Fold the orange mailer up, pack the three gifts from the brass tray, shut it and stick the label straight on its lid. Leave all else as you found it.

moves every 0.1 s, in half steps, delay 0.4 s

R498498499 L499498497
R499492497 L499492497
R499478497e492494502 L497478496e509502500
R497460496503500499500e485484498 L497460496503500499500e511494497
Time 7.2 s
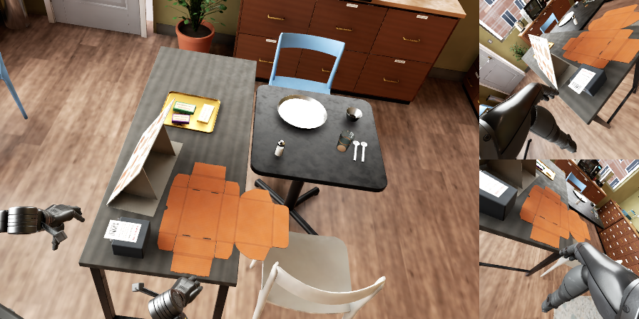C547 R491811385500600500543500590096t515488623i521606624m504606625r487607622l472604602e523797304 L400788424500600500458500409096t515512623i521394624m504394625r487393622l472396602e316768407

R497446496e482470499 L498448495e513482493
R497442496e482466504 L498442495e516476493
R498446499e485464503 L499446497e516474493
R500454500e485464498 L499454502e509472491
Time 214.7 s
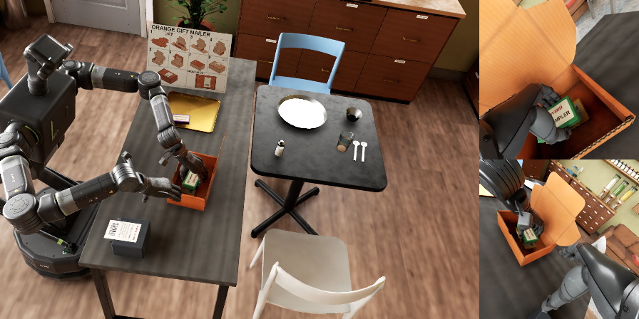C547 R466799474502599513594493533096t515488623i521605624m504607625r487607622l472604602e373766426 L492832519500600500404500529053t515487624i521420625m504419625r487419621l473423609e438777600

hold
hold
hold
L498496503
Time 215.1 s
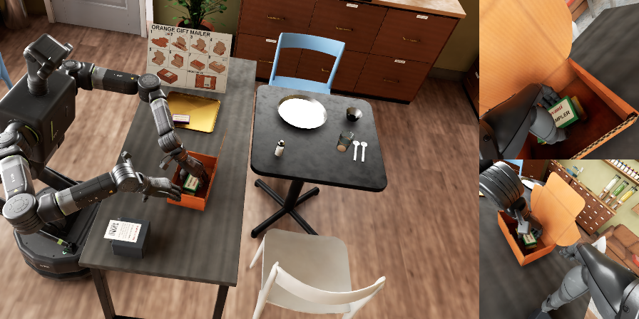C547 R466799474502599513594493533096t515488623i521605624m504607625r487607622l472604602e373766426 L492835518500600500404500529053t515487624i521420625m504419625r487419621l473423609e438779599

L497496505
hold
L500498504
hold
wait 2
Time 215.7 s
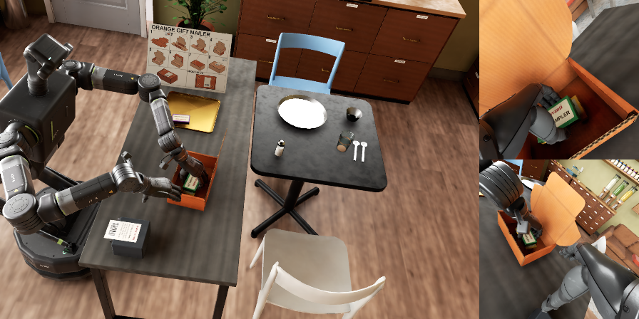C547 R466799474502599513594493533096t515488623i521605624m504607625r487607622l472604602e373766426 L492834519500600500404500529053t515487624i521420625m504419625r487419621l473423609e438779600

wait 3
Lt499491499i500504500m500502500r500501500
Lt500498500i500501500m500501500
L497496501t500501500i500499500m500499500r500499500l500499500
Lt500501500i500499500m500499500r500499500l500498500
Lt500502500i500498500m500498500r500498500l500497500
Lt500502500i500497500m500497500r500497500l500497500
Lt500506500i500494500m500494500r500494500l500492500
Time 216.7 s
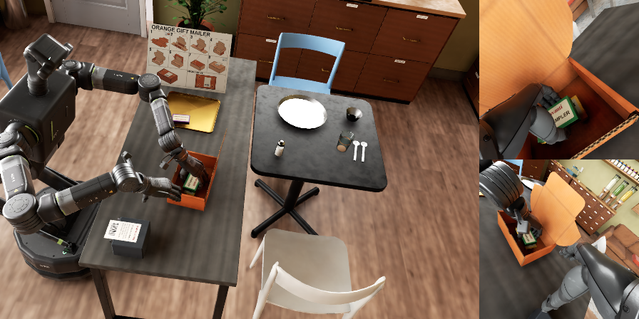C547 R466799474502599513594493533096t515488623i521605624m504607625r487607622l472604602e373766426 L492835519500600500404500529056t515489624i521418625m504418625r487418621l473422609e438779600

Lt500505500r500494500l501492500
hold
L498498503t500501500
Ll500499500
Ll499498500
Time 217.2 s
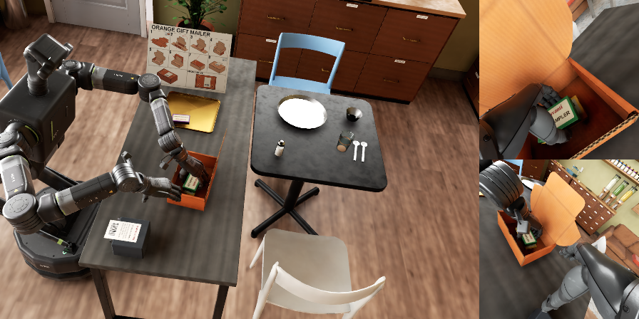C547 R466799474502599513594493533096t515488623i521605624m504607625r487607622l472604602e373766426 L492834519500600500404500529066t515494624i521413625m504413625r487413622l473414609e438779600

L499492502l499498499
L499478502
L496460503
L488436505e500464509
L481418513e499454518
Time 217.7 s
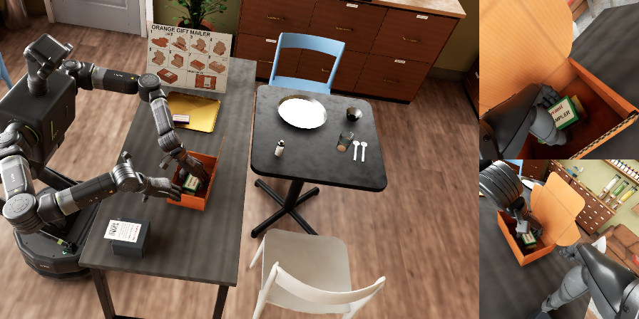C547 R466799474502599513594493533096t515488623i521605624m504607625r487607622l472604602e373766426 L492834519500600500404500529068t515495624i521412625m504412625r487411621l473411609e438779600

L480408535500502500500e497450537
L485410563500504500500l499496499
L499438596500506500500
L511472619499506502500
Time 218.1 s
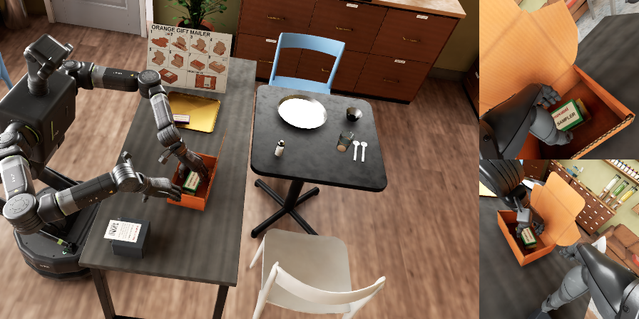C547 R466799474502599513594493533096t515488623i521605624m504607625r487607622l472604602e373767426 L490823520501600500404501529068t515495624i521412625m504412625r487411621l473413610e439772602

L518490627499506502500e481502607
L519492630500508500500e473500604
L515492625502510501500
L509494627502514501500
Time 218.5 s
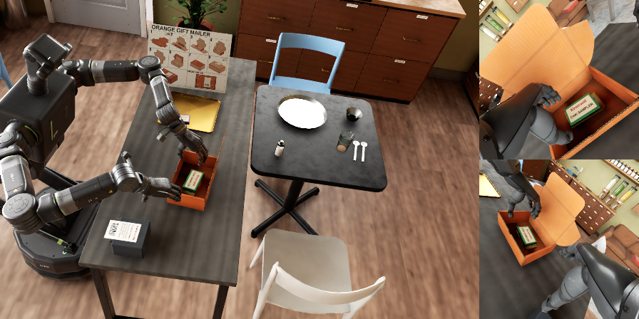C547 R466799474502599513594493533096t515488623i521605624m504607625r487607622l472604602e373766426 L490810537501600500405501533068t515495624i521412625m504412625r487411621l472410609e437767620

L495504628500528500500
L479512623500544500500
L461518611500556500500
L452520602500562500500
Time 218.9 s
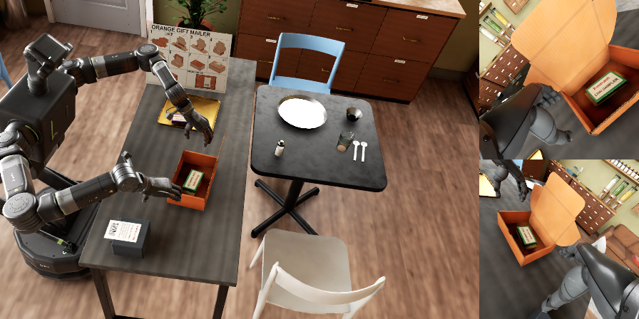C547 R466799474502599513594493533096t515488623i521605624m504607625r487607622l472604602e372766426 L494809564501600500408500540068t515495624i521412625m504412625r487411621l472409609e431768641

L449524595500564500500
L449524591502564501500
L449524591502566501500e454516541
L449522591502566501500e465510531
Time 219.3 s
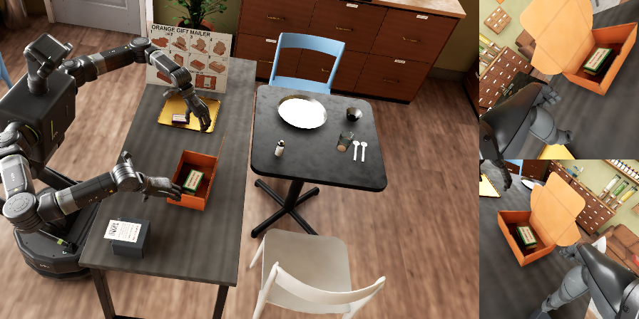C547 R466799474502599513594493533096t515488623i521605624m504607625r487607622l472604602e372766426 L487812588501600500428501570068t515495624i521412625m504412625r487411621l472409609e418774662

L450522589501564503500e471508523
L455522580501556503500
L467514559500542500500
L478510538500528500500
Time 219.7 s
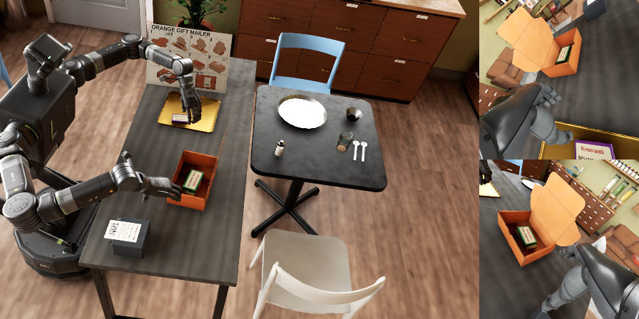C547 R466799474502599513594493533096t515488623i521605624m504607625r487607622l472604602e373766426 L477817607501600500467500594068t515495624i521412625m504412625r487411621l472409609e407778672

L487502518
L495500504
L498498499502500501500
hold
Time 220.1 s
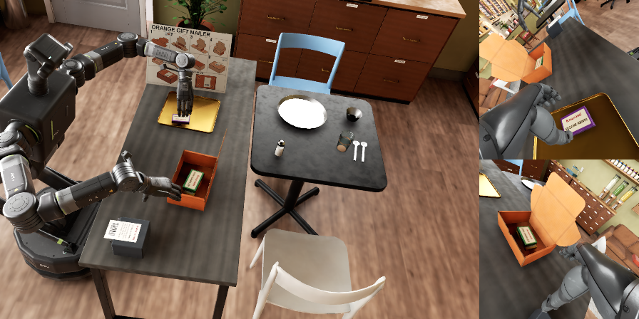C547 R466799474502599513594493533096t515488623i521605624m504607625r487607622l472604602e373766426 L471821619501600499496501600068t515495624i521412625m504412625r487411621l472409609e403779675

hold
hold
hold
hold
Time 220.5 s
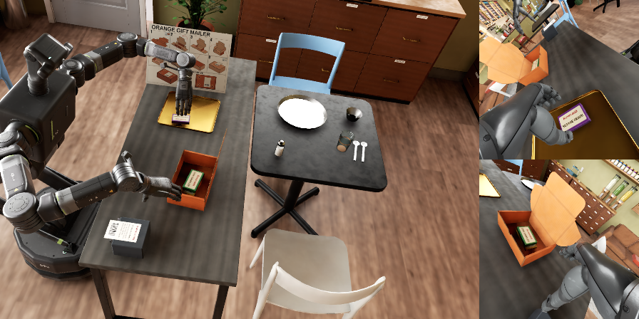C547 R466799474502599513594493533096t515488623i521605624m504607625r487607622l472604602e373766426 L470821621501600500499500600068t515495624i521412625m504412625r487411621l472409609e403779675

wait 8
L497512498t500497500i500502500m500501500r500502500l500501500
L497526498500498500500t500493500i500504500m500502500
L498542499t500497500i500502500m500501500r500501500
L498546499500498500500t500501500i500499500
L498550499i500498500
L498546499t500502500i500499500
L498534499
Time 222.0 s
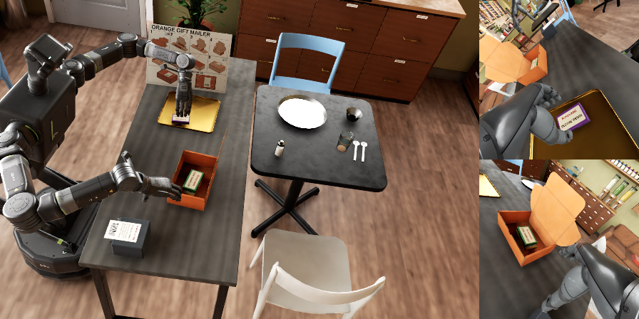C547 R466799474502599513594493533096t515488623i521605624m504607625r487607622l472604602e373766426 L470825621500600500499500600062t515491624i521414625m504413625r487413621l472411609e403781675

L498522499
L498508499
hold
hold
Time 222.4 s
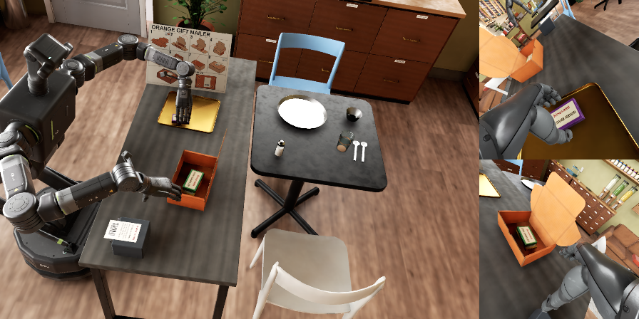C547 R466799474502599513594493533096t515488623i521605624m504607625r487607622l472604602e373766426 L470836621500600500498500600065t515493624i521413625m504413625r487413621l472410609e403784675

hold
hold
hold
L499496497
hold
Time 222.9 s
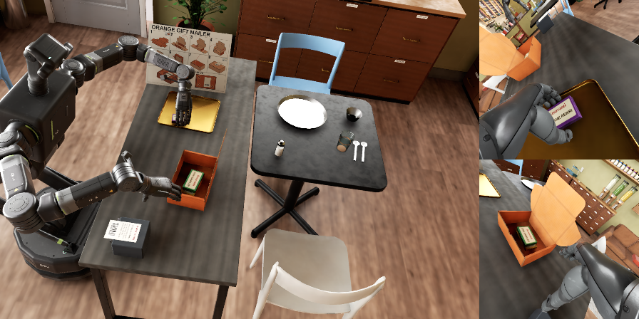C547 R466799474502599513594493533096t515488623i521605624m504607625r487607622l472604602e373766426 L470838621500600500498500600065t515493624i521413625m504413625r487413621l472410609e403784675

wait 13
Lt500498500i500502500m500502500r500502500l500503500
Lt500495500i500505500m500505500r500505500l500507500
Li500505500r500505500
Lt500495500i500505500m500505500r500505500l500506500
Lt500496500i500505500m500505500r500505500l500506500
Lt500496500i500505500m500505500r500505500l500506500
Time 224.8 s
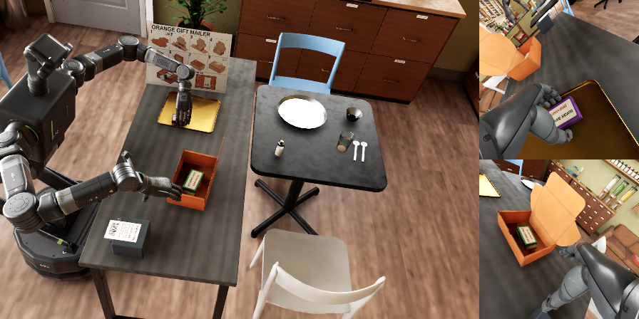C547 R466799474502599513594493533096t515488623i521605624m504607625r487607622l472604602e373766426 L470838620500600500498500600063t515492624i521414625m504414625r487413621l472412609e403784675

Lt500496500i500505500m500505500r500505500l500506500
Lt500501500i500505500m500505500r500505500l500506500
Lt500496500i500501500m500500499r500505500l500501500
Lt500491499i500502500m500500499r500501500
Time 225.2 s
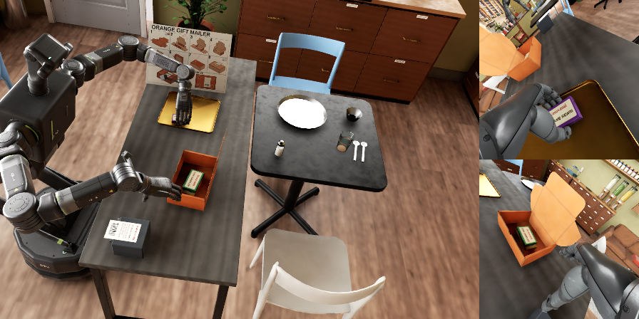C547 R466799474502599513594493533096t515488623i521605624m504607625r487607622l472604602e373766426 L470838620500600500498500600050t515487624i521421625m504421625r487421622l472422609e403784675

Lt500485498i500503499
Lm500502500r500501500
Li500507499m500505500l500501500
hold
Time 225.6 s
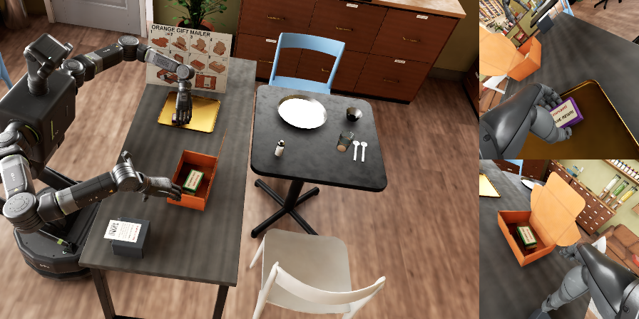C547 R466799474502599513594493533096t515488623i521605624m504607625r487607622l472604602e373766426 L470838620500600500498500600049t515487625i521423625m504423625r487424622l472425609e403784675

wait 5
L498490499
L498478499
L498452499e499482502
L497426496500498500500
